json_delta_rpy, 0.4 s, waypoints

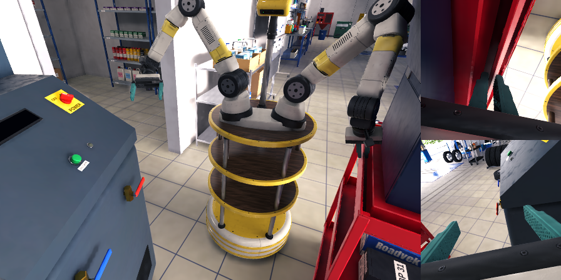R 306 -511 1067, 89 31 -34, 33 -94 -2, 110. L 308 413 910, -35 38 -86, -31 -91 -28, 11. Camera 1187 -23 1405, -85 -19 -50, -22 98 1

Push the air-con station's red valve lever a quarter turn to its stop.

{"right": {"position": {"x": -2.2, "y": -0.3, "z": -0.6}, "rotation": {"roll": 0.1, "pitch": 0.0, "yaw": 0.0}}, "left": {"position": {"x": -15.3, "y": -37.1, "z": -1.3}, "rotation": {"roll": 0.0, "pitch": 0.3, "yaw": 2.6}, "grip": 0.00}}
